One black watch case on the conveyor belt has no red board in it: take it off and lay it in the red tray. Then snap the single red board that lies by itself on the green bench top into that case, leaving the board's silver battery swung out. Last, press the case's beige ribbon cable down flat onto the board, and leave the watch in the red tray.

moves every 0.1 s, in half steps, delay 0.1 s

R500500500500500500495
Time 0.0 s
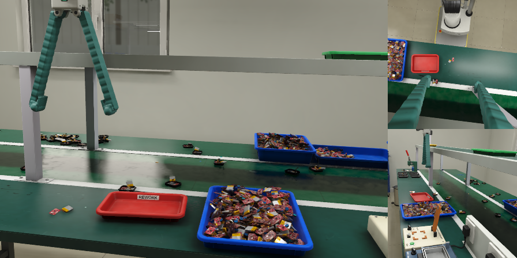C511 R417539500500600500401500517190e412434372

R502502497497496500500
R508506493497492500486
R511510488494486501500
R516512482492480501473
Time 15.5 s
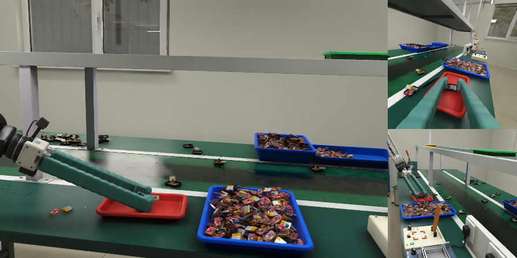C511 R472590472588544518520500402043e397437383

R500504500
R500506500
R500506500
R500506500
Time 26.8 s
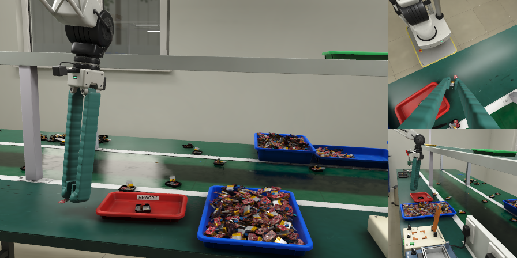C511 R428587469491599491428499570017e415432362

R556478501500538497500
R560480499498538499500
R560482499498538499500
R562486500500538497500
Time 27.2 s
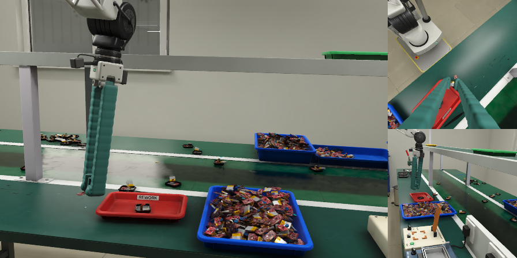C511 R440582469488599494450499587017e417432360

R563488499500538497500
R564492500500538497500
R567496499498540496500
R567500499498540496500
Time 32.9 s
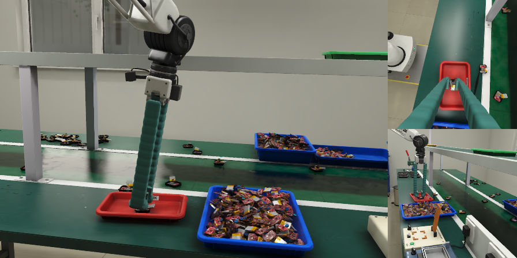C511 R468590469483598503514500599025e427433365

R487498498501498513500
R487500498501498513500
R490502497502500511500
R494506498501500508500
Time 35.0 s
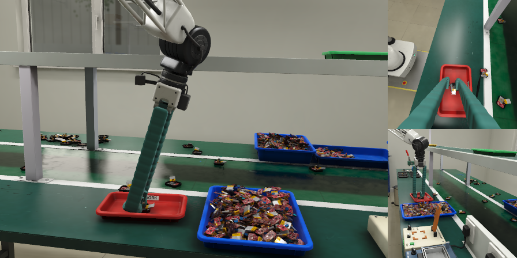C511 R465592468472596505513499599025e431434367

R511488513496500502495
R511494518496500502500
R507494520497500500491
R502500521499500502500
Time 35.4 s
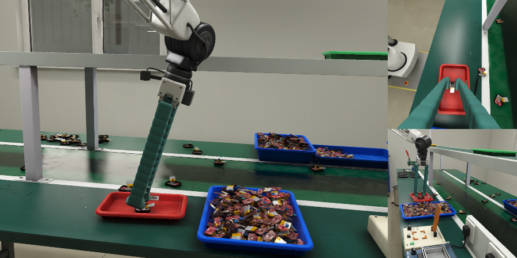C511 R467589470471596503513501599025e433435370

R499502522499500502488
R497502520
R497504518
R497506515
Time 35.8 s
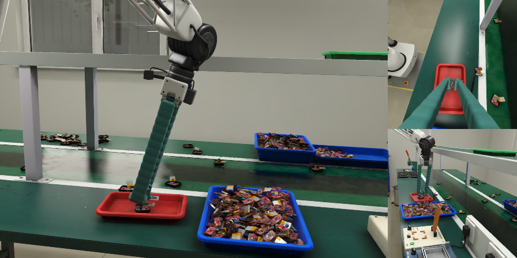C511 R467589475470595501513503599013e435436375

R498506513
R499506509
R500508507
R499508504
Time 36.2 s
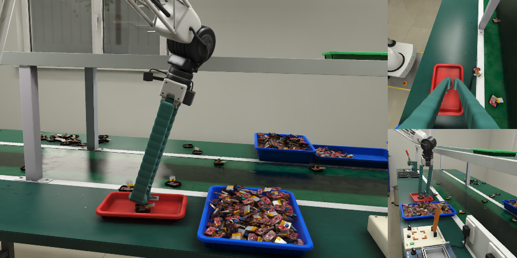C511 R467590478470595501513503599013e436437377

R499508502
R500508500
R500510500
R500510500
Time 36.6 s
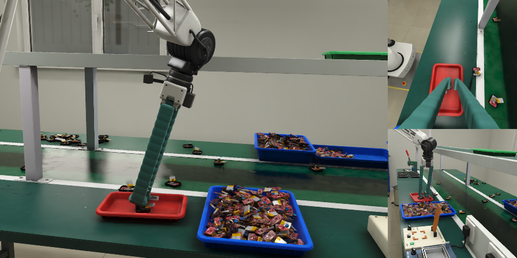C511 R467592478470595501513503599013e436437378

R500514500
R498516499
R498518499
hold
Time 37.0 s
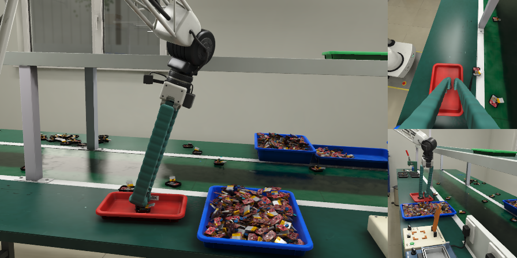C511 R467592478470595501513503599013e437437378

hold
hold
R498510499
R498502499
R498494499
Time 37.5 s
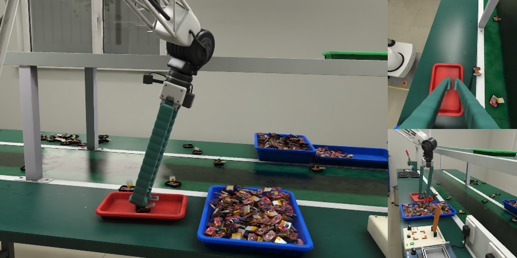C511 R467592478470596500513503599013e437438378

R498484499503500500503
R501478498
R502476497501500498520
R505472494501500498500
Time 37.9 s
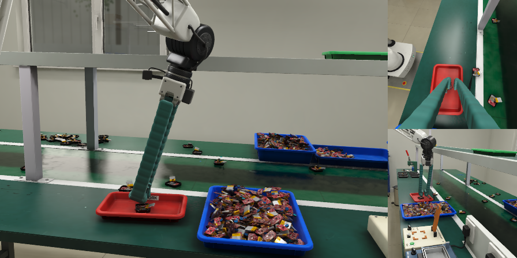C511 R467589478471596502513502599013e435437376

R507464488502500494540
R512454484501500491537
R513446479501500488540
R513448479501500488540
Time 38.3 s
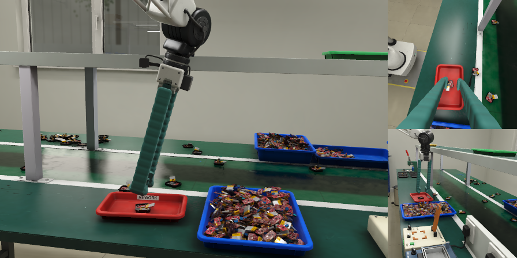C511 R469581475475597503513500599044e432435370

R511452481500500490540
R509464487500500493532
R507474490501500496500
R504486495
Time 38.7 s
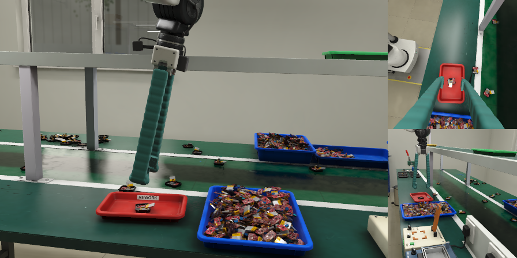C511 R471571472482598504513499599080e426433362

hold
hold
hold
hold
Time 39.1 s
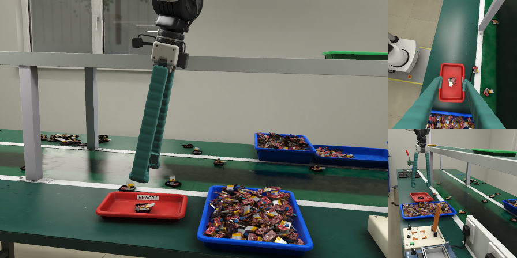C511 R471570471482598504513498599090e426433361

hold
hold
hold
hold
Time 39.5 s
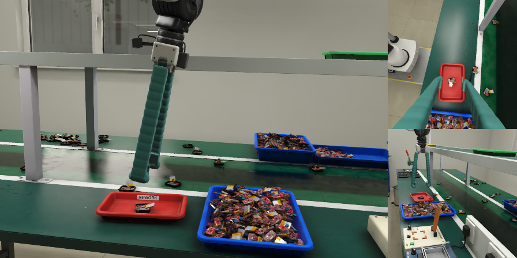C511 R471570471482598504513499599090e426433361

hold
hold
hold
hold
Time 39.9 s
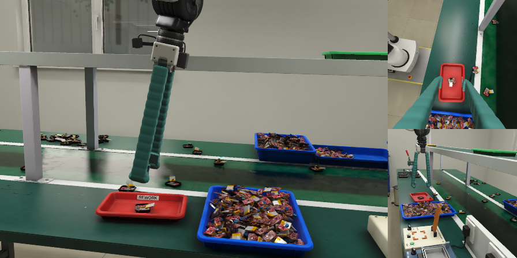C511 R471570471482598504513499599090e426433361

done
